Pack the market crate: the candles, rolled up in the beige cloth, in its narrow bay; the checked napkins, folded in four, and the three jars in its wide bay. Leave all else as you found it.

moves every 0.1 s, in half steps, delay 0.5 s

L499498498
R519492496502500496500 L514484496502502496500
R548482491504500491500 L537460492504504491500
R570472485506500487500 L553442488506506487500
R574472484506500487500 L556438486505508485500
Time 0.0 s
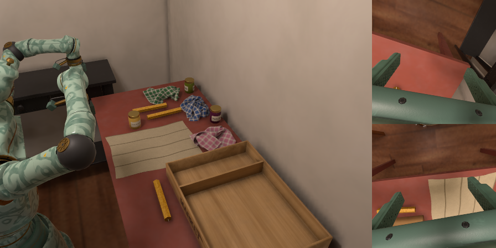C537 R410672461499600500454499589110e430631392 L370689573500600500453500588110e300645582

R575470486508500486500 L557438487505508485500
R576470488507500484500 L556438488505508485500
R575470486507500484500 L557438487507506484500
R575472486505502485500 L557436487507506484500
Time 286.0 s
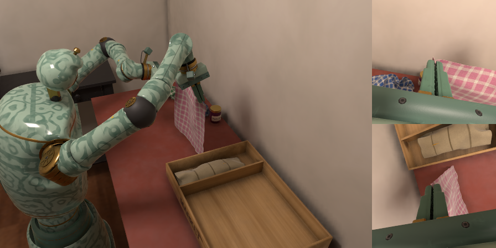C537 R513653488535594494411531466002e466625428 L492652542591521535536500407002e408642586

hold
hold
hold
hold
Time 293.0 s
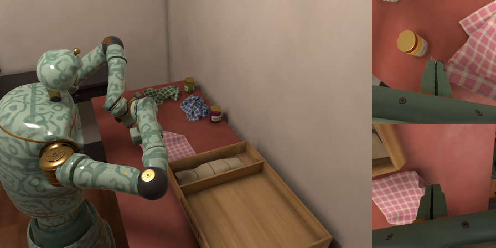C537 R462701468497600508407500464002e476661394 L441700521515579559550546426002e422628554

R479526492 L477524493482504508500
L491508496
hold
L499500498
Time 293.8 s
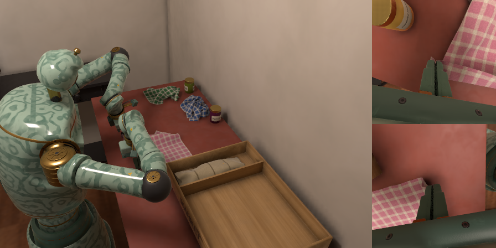C537 R452715464500600500407500464002e477668396 L431714517507596529538524411002e423649572

hold
L500500500
hold
hold
hold
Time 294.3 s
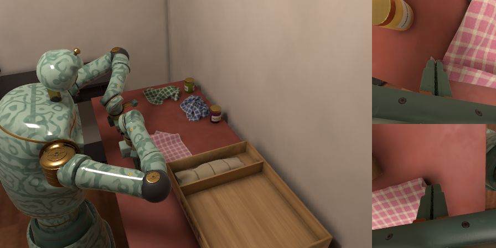C537 R452715464500600500407500464002e477668396 L431714517507595529539524411002e423649572

R503484501500500500540 L502486499488492500540
R504470502 L503472498478484499500
R504462502 L503464498473480497500
R504466502 L503466498476478498500
R515478505 L510480501485472497500
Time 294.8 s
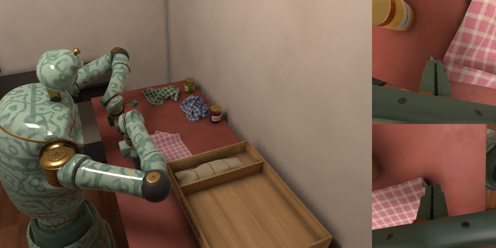C537 R452715464500600500407500464002e477668397 L431715517507595529539524411002e423649572

R525494511 L516494504494466497500
R530502512 L518502508497462499500
R530502512 L518502508497462499500
R528502512 L518500508499462498500
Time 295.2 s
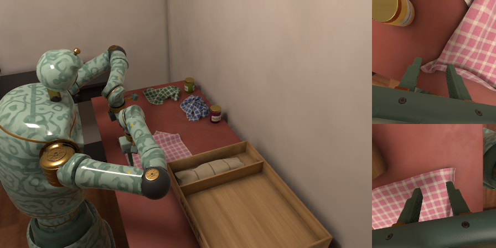C537 R453709464500600500407500464042e477664397 L432708517505599513550509414042e417649581

R528502512 L518500508499462498500
R529502513 L518500508499462498500
R529502513499500498500 L518502508498462497500
R529502513 L518502508498462497500e498500504
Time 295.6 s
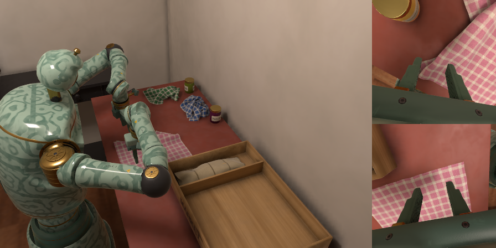C537 R458708467500600500407500464042e477663397 L435708518503599511568506427042e415648582

R529502513 L518502508499462498500
R529502513 L518500508497462499500
R528502512 L518500508498462497500
R528502512 L518500508498462497500
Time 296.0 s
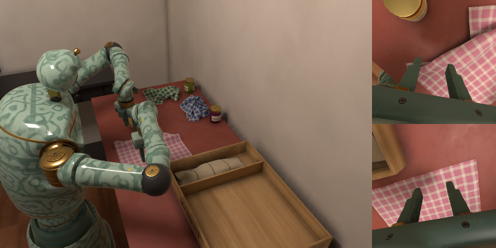C537 R465709470500600500407500464042e478663399 L439708520502599510587504452042e415646582

R529502513 L518500508499462498500
R529502513 L519500509499462498500
R529502513 L518502508497462499500
R528502512 L518502508496462498500
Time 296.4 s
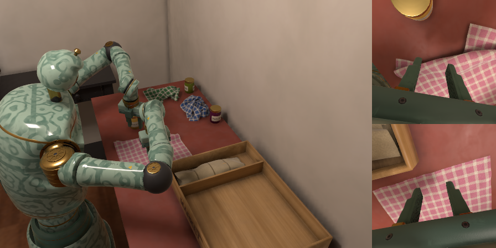C537 R471709472500600500407500464042e478663401 L443709522500600509597502478042e414645582

R528502512 L518502508499464498500
R529502513 L520500507499464498500
R530500512 L520500507499462498500
R530502512 L518500508498462497500
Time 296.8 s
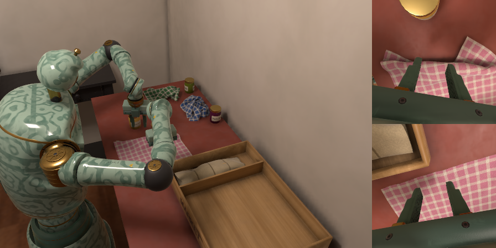C537 R477710475500600500407500464042e479662403 L448709523499600508600501505042e414644582

R528502512 L518502508498462497500
R528502512 L518502508498462497500
R529500513 L518500508499462498500
R529500513 L518500508497462499500
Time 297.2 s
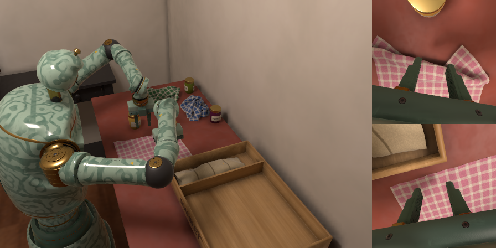C537 R483710478500600500407500464042e479662406 L452710525498600506595500532042e414642581

R529502513 L520500507496462498500
R529502513 L518502508498462497500
R529502513 L518502508499462498500
R528502512 L518500508499462498500
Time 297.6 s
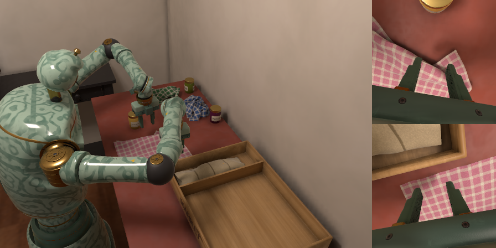C537 R489711480500600500407500464042e479662409 L456710527498600505582499557042e414641580

R528502512 L520500507499462498500
R529502513 L520500507498462497500
R529500513 L519502509498462497500
R529502513 L519502509498462497500
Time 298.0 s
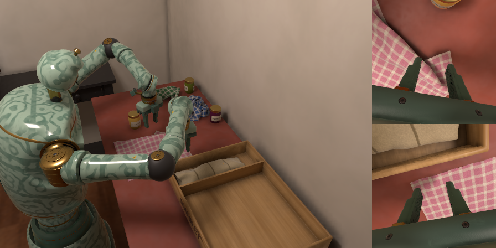C537 R496712483500600500407500464042e480662412 L460711528498600503564499577042e414640579

R527502510 L518500508497466499500
R517500506 L511500503497478499500
hold
hold
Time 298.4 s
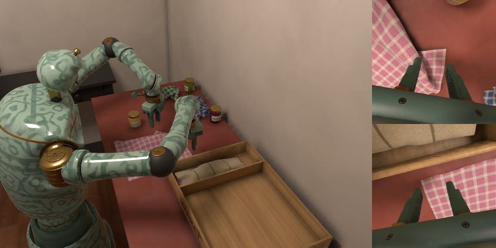C537 R501712485500600500407500464042e480662415 L464711530499600501543499590042e414639578

hold
hold
R498500501498500501500
hold
